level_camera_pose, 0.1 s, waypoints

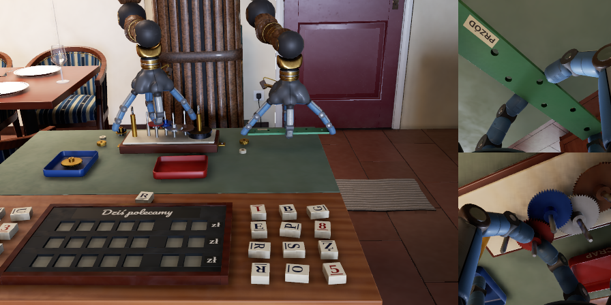R -249 494 1499, 0 100 0, 38 0 -92, 10, tips 0 -15 162, 126 0 172, 0 15 162, -128 0 170. L 172 533 1464, 0 100 0, 5 0 100, 35, tips 0 30 163, 139 0 164, 0 -25 163, -137 0 164. Base. Camera 1337, -1 37 93, 100 3 0
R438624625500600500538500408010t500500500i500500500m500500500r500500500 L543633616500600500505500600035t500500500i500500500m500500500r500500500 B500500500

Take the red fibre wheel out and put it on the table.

R438623625500600500538500407000t500504497i495500503m500494496r506500504 L543633616500600501505499600021t500484489i492500506m500524482r507500505
